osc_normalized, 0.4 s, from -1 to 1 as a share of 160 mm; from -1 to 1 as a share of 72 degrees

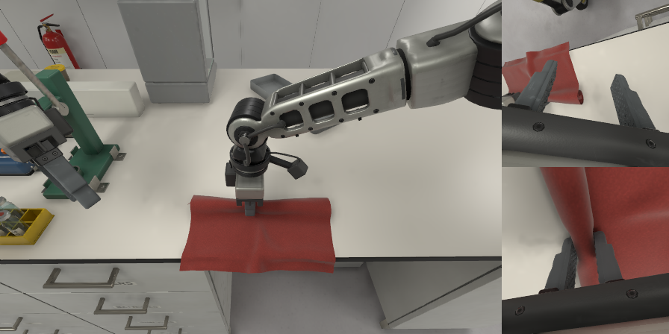R 410 1 17, 0 0 -100, -100 2 0, 21. L 325 245 163, -24 -37 -90, 49 76 -44, 62. Base. Head 0 45. Camera 121 0 422, 71 0 -71, 0 -100 0

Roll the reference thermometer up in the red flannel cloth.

[-0.001, 0.001, 0.263, 0.000, 0.000, 0.000, 0.79, -0.001, 0.004, 0.086, -0.075, 0.038, 0.107, -0.12, 0.000, 0.000, 0.000, 0.000, 0.000]
